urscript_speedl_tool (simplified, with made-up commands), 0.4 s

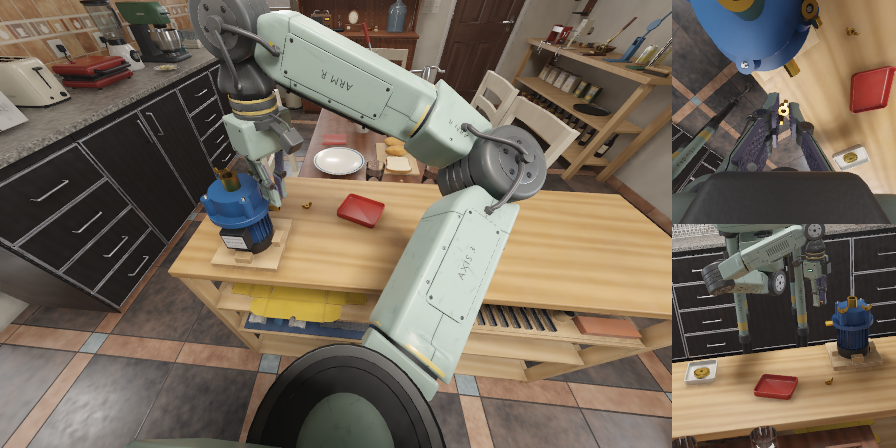R -116 273 341, 0 100 0, 65 0 76, 11. Base. Head 5 47. Camera 490, 0 73 68, 100 0 0

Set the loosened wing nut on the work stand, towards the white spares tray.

speedl(in_tool([-0.145, 0.133, 0.156, 0.00, 0.01, 1.11]), a=5)
rq_move(254)
set_base([0.000, 0.000, 0.000])
set_head([0.00, 0.00])
